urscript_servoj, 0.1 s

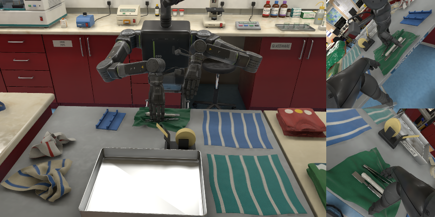R joints 86 14 -68 86 55 -95 57, 557 0 832, -26 -3 -97, 96 12 -26, 96, tips 15 -12 123, 21 106 124, 4 107 125, -13 107 121, -28 105 102. L joints 86 50 -64 135 59 -92 64, 432 139 882, 0 1 -100, -97 25 0, 96, tips 15 12 123, 21 -106 124, 4 -106 125, -13 -107 121, -28 -104 102. Torso joints 169. Base. Camera 1700 85 1520, -86 -5 -51, -6 100 0
servoj([1.5002, 0.2412, -1.1809, 1.5091, 0.9575, -1.6651, 0.9867]) # right
rq_move(0) # right
set_thumb([0.015, -0.012, 0.123]) # right
set_index([0.021, 0.106, 0.124]) # right
set_middle([0.004, 0.107, 0.125]) # right
set_ring([-0.013, 0.107, 0.121]) # right
set_little([-0.028, 0.105, 0.102]) # right
servoj([1.5018, 0.8717, -1.1228, 2.3642, 1.0354, -1.6077, 1.1134]) # left
rq_move(0) # left
set_thumb([0.015, 0.012, 0.123]) # left
set_index([0.021, -0.106, 0.124]) # left
set_middle([0.004, -0.106, 0.125]) # left
set_ring([-0.013, -0.107, 0.121]) # left
set_little([-0.028, -0.104, 0.102]) # left
set_torso([0.169])
set_base([0.000, 0.000, 0.0000])

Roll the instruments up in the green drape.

servoj([1.4937, 0.2344, -1.1820, 1.5413, 0.9445, -1.6986, 1.0571]) # right
set_index([0.021, 0.105, 0.124]) # right
set_middle([0.004, 0.108, 0.125]) # right
set_index([0.021, -0.105, 0.125]) # left
set_middle([0.004, -0.107, 0.125]) # left
set_little([-0.029, -0.105, 0.102]) # left
